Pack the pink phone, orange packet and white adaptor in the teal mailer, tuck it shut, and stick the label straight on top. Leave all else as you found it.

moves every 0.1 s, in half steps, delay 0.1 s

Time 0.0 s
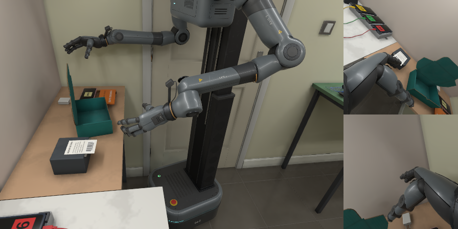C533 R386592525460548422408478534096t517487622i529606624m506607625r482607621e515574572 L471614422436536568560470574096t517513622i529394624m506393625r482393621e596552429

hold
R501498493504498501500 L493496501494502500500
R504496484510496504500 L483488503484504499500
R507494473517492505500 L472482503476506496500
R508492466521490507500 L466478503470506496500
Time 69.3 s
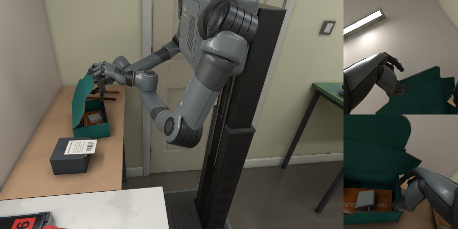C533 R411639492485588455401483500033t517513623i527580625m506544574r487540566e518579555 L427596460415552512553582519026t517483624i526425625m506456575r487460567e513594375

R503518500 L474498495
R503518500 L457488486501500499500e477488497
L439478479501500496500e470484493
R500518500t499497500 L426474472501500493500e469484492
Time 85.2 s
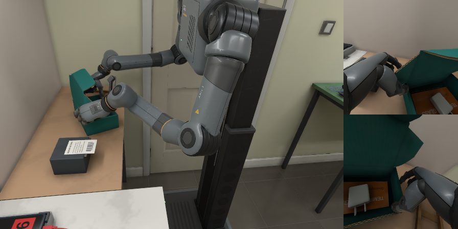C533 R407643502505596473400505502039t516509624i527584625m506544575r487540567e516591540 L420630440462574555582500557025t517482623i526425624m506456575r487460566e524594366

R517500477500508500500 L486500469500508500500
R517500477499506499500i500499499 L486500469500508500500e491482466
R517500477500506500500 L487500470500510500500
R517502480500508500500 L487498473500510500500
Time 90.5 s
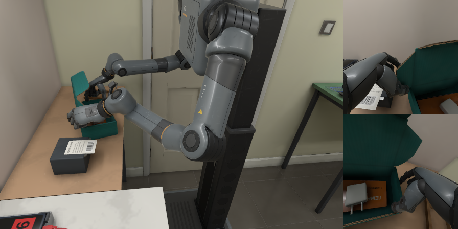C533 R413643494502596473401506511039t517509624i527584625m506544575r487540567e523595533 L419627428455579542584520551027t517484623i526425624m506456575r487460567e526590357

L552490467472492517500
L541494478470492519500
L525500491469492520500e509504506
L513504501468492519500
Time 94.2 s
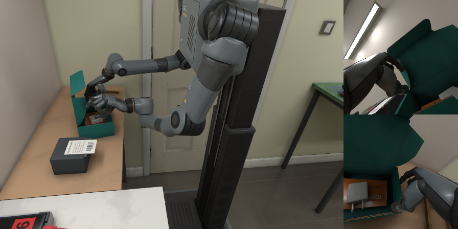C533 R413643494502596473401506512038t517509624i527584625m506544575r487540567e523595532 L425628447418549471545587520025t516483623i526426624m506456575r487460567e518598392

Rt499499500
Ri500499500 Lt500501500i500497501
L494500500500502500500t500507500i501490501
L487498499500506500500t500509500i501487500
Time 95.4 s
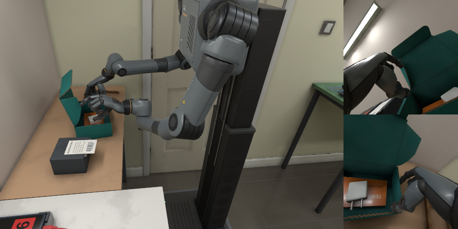C533 R413643494502596473401506512039t518508624i527584625m506544575r487540567e523595532 L424627445416550477547587517042t516492623i527411625m506456575r487460567e517597387

R500496500500500500500 L538504473511494489500i500503500
R500490500500502500500 L534506474520490483500i500503500
R501480501500506500500 L527506481522488480500i500503500
R500472503500510500500t499500499 L520506488524486479500
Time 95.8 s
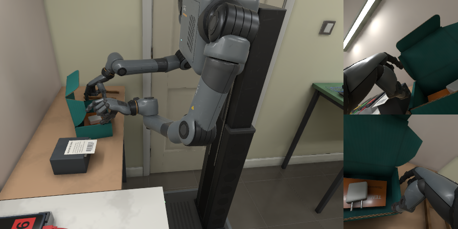C533 R413642494502596473401506513040t516507624i527584625m506544575r487540567e523595532 L431629439423560478554579529040t516492623i527415625m506456575r487460567e524599381

R494470506499508501500t500501500 L511506494524486476500
R489472511496504501500t501501500i500501500 L504506501524486476500
R479476519489498503500 L500506506525486477500
R469480526483492503500 L499506507525484477500
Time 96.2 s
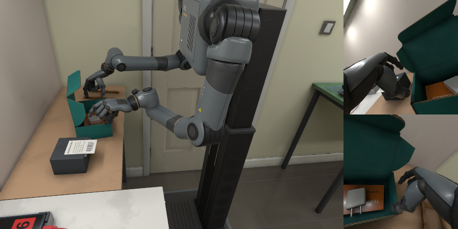C533 R412636496500595470402505518039t516508624i527584625m506544575r487540567e523595532 L434630438437576483562562547039t516492623i527416625m506456575r487460567e531600384

R462482530480488503500 L499506507525486477500
R461482532480486503500 L499506507525486477500
R461484532480486506500 L499506507525486477500
R459482530480488506500 L499506504524486476500
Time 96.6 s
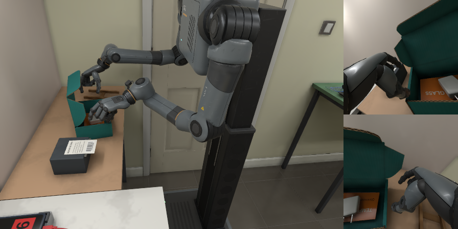C533 R404632502501590457400505508039t517508624i527584625m506544575r487540567e517592538 L434632440452588493565540564039t516492623i527416625m506456575r487460567e533601391

R459484527480488503500 L499506504525486477500e499500530
R458484523480488503500 L497506506525486477500e490498521
R453486508482490504500 L497506506525488477500e482498513
R448488488483490503500 L497506506525488477500e476496507
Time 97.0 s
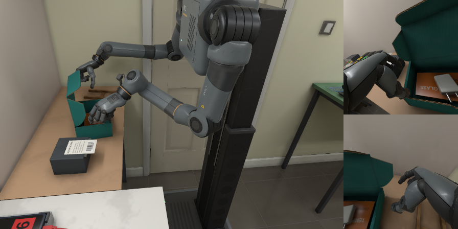C533 R395629507503583445400502499039t517508624i527584625m506544575r487540567e509588543 L434634442468595506563516576039t516492623i527416625m506456575r487460567e533601398

R453490476486492503500 L500506503521488479500e473496499
R462492476490496502500 L499504501515490484500e473496493
R479498485496498501500 L500502500510494490500
R491498494
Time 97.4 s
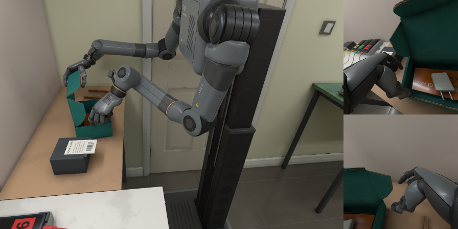C533 R386627502504578437400500493039t517508624i527584625m506544575r487540567e498586541 L434635443480596518558497582039t516492623i527416625m506456575r487460567e528600398

hold
hold
hold
hold
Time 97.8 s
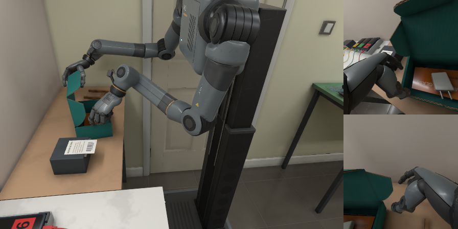C533 R385626502504578437400500493039t517508624i527584625m506544575r487540567e497586540 L434635443481596519557495582039t516492623i527416625m506456575r487460567e528600398

L499500499
L499500499
hold
hold
R501500496t500502500i500496500 L497502497500502500500
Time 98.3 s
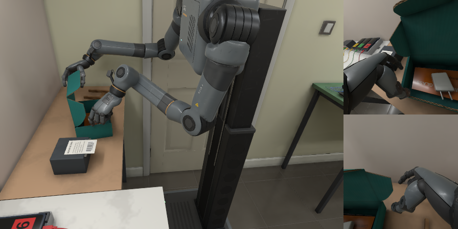C533 R385626502504578438400500493039t517508624i527584625m506544575r487540567e497586540 L434635443481596519557495582039t516492623i527416625m506456575r487460567e527600398

R503500494t500503500i499495500 L494502494500504500500
R503500491499502501500t500503500 L493504493500504500500e490500482
R503500491t500503500i499495500 L494504494500504500500e484500476
R503500489t500503500i499495500 L496506496500504500500e486498478
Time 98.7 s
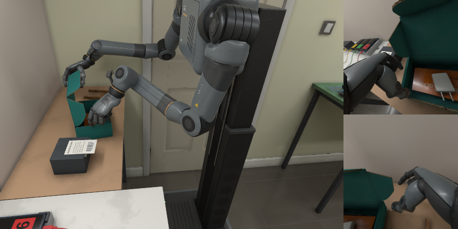C533 R386627501503578437400499494035t517511624i527580625m506544575r487540567e498587540 L433636442482596519559495581039t516492623i527416625m506456575r487460567e526600396

R503498489t500503500i499495500 L497508497500504500500e490498479
R504500490500502500500t500503500i499495500 L497510500501504501500e491498480
R504500490t500504500i499495500 L500512500e491498480
R504500490t500504500i499495500 L500512500500502500500e490496485
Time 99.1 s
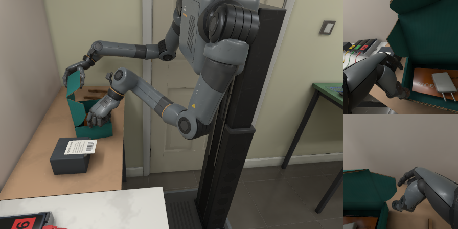C533 R386627499503578437400499495029t517514624i526574625m506544575r487540567e499587539 L432638441482596520562495579039t516492623i527416625m506456575r487460567e524600392

R504500490500502500500t500504500i499494500 L501512499e489496486
R504500490t500505500i500494500 L500510500
R503500491t500505500i500494500 L500510500
R503500491t500505500i500494500 L500512500
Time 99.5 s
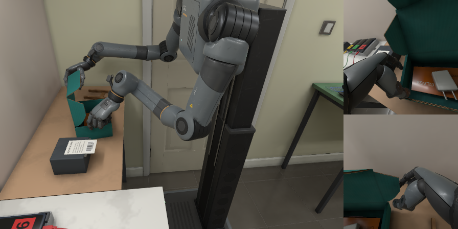C533 R387627497502578437400499496020t517519624i525567625m506544575r487540567e500588538 L432640441482596520562495578039t516492623i527416625m506456575r487460567e522599389

R503500491500502500500t500505500i500494500 L500512500
R501500493t500505500i500494500 L500508500
R501498496t500505500i500494500 L501504499
R500498497t500505500i500494500
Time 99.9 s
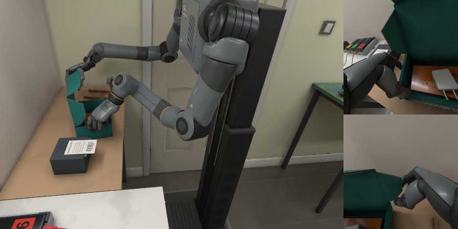C533 R387627495501578437400499497011t517525624i525560625m506544575r487540567e500589538 L432642441482596520562495578039t516492623i527416625m506456575r487460567e522599389

R501500499t500505500i499493500
Rt500505500
Rt500506500i500496499
Rt500506500
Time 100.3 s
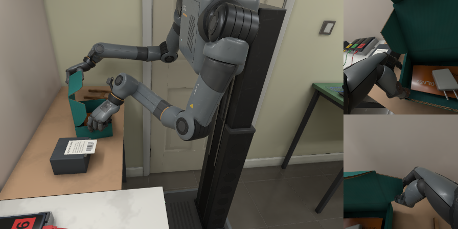C533 R387627495501578437400499497001t517530624i524553626m506544575r487540567e501589538 L432643441482596520562495578039t517492623i527416625m506456575r487460567e522599389

Rt500506500 L500500500
R506500500501506499500t500502500
R511500500501514499500t500507498i499492497m500500499r500500499
R521502498500526500500t501513495i498484493m500500497r500500497
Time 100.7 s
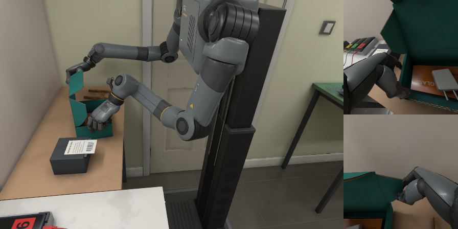C533 R388627495501578437400500498000t517536624i524552625m506544575r487540567e501589538 L432643441482596520562495578039t517492623i527416625m506456575r487460567e522599389

R530502498500534500500t502518493i498480490
R532500495500536500500m500500497r500500497
R531500494500538500500i499481491m500500497r500500497 Li500500499
R530500490499538501500t505517494m500500497r500500497
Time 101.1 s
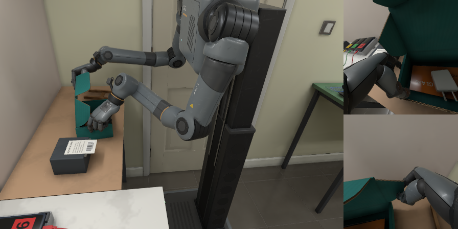C533 R393627495487578439402500521000t515538623i524549624m506544572r487540564e512594532 L432643441482596520562495578039t517492623i527416625m506456575r487460567e522599389

R530502487500536500500t505516494m500500497r500500497
R525502486500530500500e540516444
R520502486500524500500i498479489m500500497r500501497e528506471
R511504489 Lt500495500i499508500m500500499r500500499
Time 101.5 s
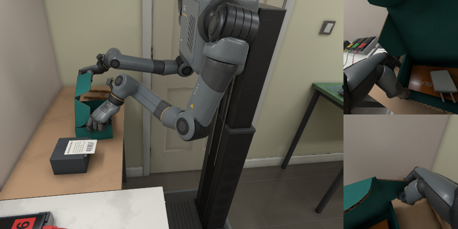C533 R397626494471578444411499545000t515539623i524550625m506544568r487540560e523599519 L433643440482597519561495579041t517492623i527413624m506456575r487460567e522599389

Ri498480490m500500497r500501498 Lt501491500i499513500m500500497r500500497
R501504493499500499500 Lt501489500i499515500
R503502491m500501498r500501499 Lt500504500i500502501m500500501r500500501
hold
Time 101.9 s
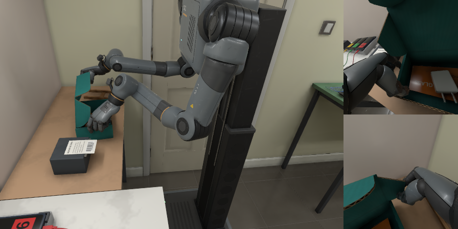C533 R398626494468578446414500551000t515539623i524550625m506544565r487542557e525600517 L432643440482597519561496579031t517484624i527417625m506456572r487460564e522599389

Li500498500
Lr500500501
hold
R503504491
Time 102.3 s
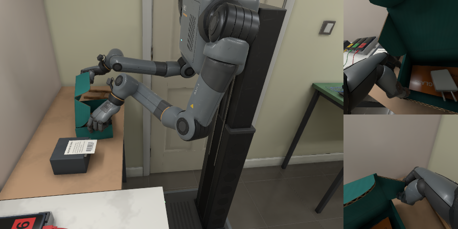C533 R399626494468578446414500551000t516539623i524550625m506545564r486542557e525600517 L433643441482597519561496579040t517491624i527414625m506456575r487460566e522599389

R507502490500500500500e506498506 Li500503500
R514502486e511498508
R517502483500502500500e513498507 Li500504500
R517502480e513498504
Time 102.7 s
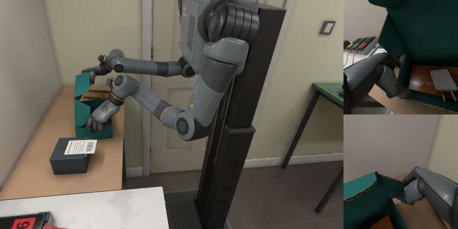C533 R400626493467578446415500552000t516538623i524551625m506545564r486542557e526599518 L433643440482597519561496579040t517491624i527414625m506456575r487460567e522599389

R515500479e511498506 Li500505500
R514502480e509498508
R511502483e504496513 Li499506500
R508502486e503496511
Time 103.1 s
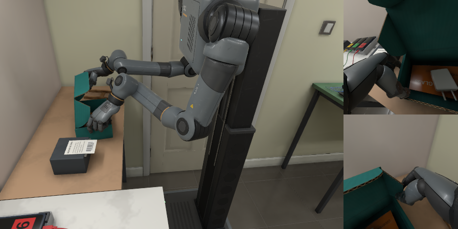C533 R403626490466578447415500553000t518536624i524551625m506545564r486542557e529599519 L432643440482597519561495579040t517492624i527414625m506456575r487460567e522599389

Re500498508
Li499506500
Lt499500500i499507500
hold
R504504490t501511497i499488495
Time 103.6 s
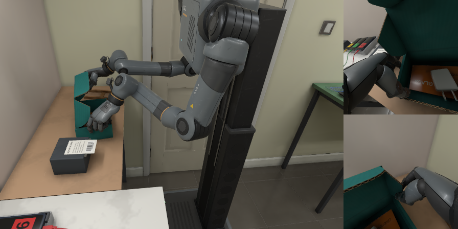C533 R404626490466578447416499554000t518536624i524551625m506545564r486542557e529599520 L432643440482597519561495579039t517492624i527415625m506456575r487460567e522599389

R507504487499492499500t500501500i500499500 Li499507500
R510504484497488500500t500499500i500501500
R513504484497484500500t499499499i500500499
R513502484497484500500t499499499i500500499
